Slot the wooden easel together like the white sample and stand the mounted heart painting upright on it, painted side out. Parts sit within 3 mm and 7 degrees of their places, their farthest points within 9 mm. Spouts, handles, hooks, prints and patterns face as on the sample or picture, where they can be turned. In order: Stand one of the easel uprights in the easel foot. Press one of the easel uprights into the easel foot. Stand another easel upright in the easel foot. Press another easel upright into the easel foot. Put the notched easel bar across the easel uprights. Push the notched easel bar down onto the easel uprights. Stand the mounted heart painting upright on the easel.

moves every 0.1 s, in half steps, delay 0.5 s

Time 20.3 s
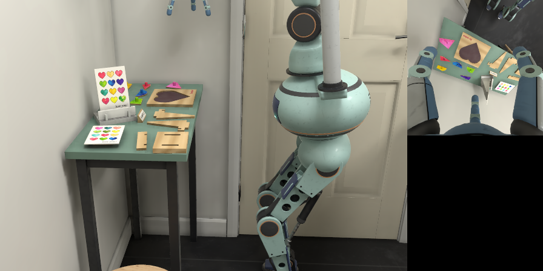C523 R491561689501600500486500401142t500418647i571541647m429541647e566474654

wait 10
R500508500
R503524499e500522500
R503540499e501542498
R503546499e500552500
R500544500e500548500
R497540501e500544500
R497534501e501542498
R499518502e504534498
R500504500
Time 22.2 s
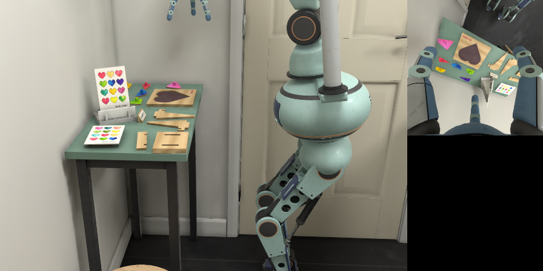C523 R491566689501600500486500401142t500418647i571541647m429541647e566478654

hold
hold
hold
hold
R497514486500498500500t500512500i490494500m510494500
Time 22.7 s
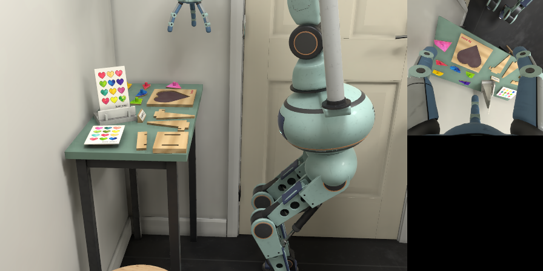C523 R491576689501600500486500401142t500418647i571541647m429541647e567490653

R494530472
R494538465500496500500t500510499i491495499m509495499
R492540464500496500500t500507499i491495499m509495499
R494540462500496500500t500506500i490495500m510495500
R494540462500496500500t500506500i490494500m510494500
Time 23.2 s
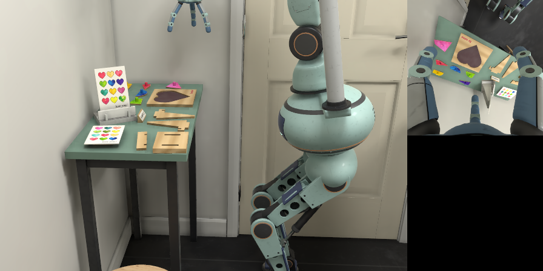C523 R491576689501600500486500401142t500418647i571541647m429541647e567490653

R494540462500496500500t500506500i489494500m511494500
R494540462500496500500t500507500i490494500m510494500
R494538465500494500500t500508500i490494500m510494500
R495540463t500508500i490494496m510494496
R494540462500496500500t500509500i490494492m510494492
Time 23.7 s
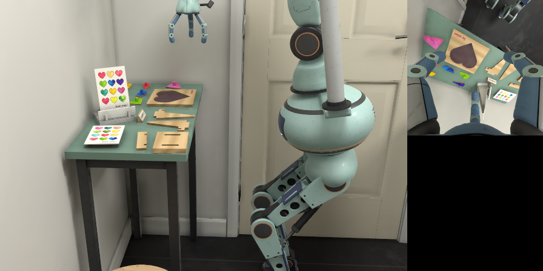C523 R489585681501600500489500401112t500434646i555532647m445532647e565490653

R495540463500496500500t500509500i488493487m512493487
R495540463500496500500t500510497i496497494m504497494
R494540465500496500500t500512492i496498494m504498494
R494540465500496500500t500512489i498499497m502499497
R495540463499496502500t500510491i499500499m501500499
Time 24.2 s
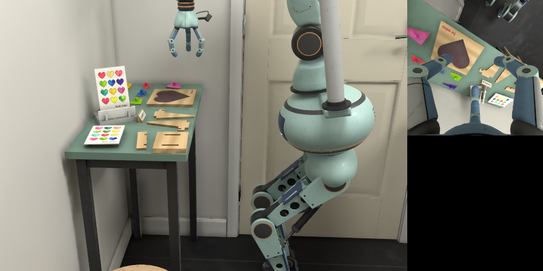C523 R488596670501600501494501400081t500445647i539523646m461523646e562492652

R495540463499496502500t500509498i493496496m507496496
R495540463500496500500t500497503i500500499m500500499
R495540463500496500500t500499500
R496540462499496502500t500502497i499499500m501499500
R496538462501494503500t500508496i490494496m510494496
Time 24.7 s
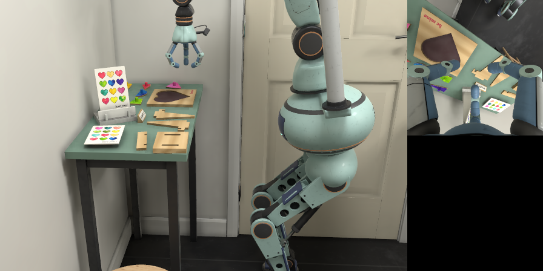C523 R486607661502600501497501400052t500463639i528516634m472516634e556494651

R497538465t500501497i501500501m499500501
R495540463500496500500
R495540463500494500500i506504502m494504502
R495540463
R497540465499496502500
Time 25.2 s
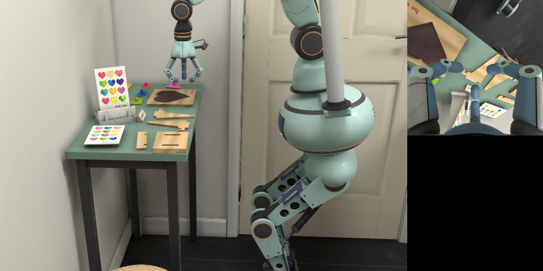C523 R485618650501600501501501400046t500468636i526515632m474515632e549497649

R497542467499496502500
R498544470
R500542478500498500500
R500538486
R500526493
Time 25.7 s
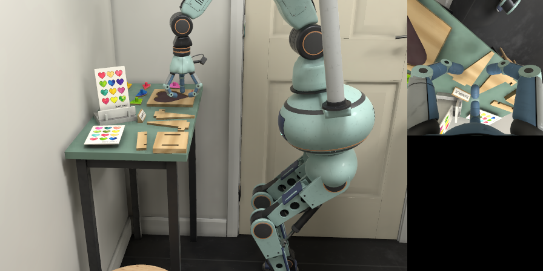C523 R484629640501600502506502400046t500469633i527516632m473516632e542501645

R499516497
R500508500
R500504500
hold
hold
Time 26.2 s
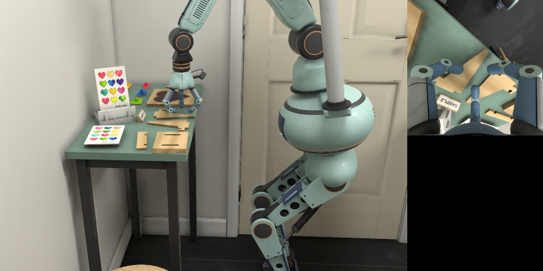C523 R484640633500600502508502400047t500469633i527516632m473516632e534507642

hold
R501502503500498500500
R501504506
R500508507500498500500
R499510504
R499512502
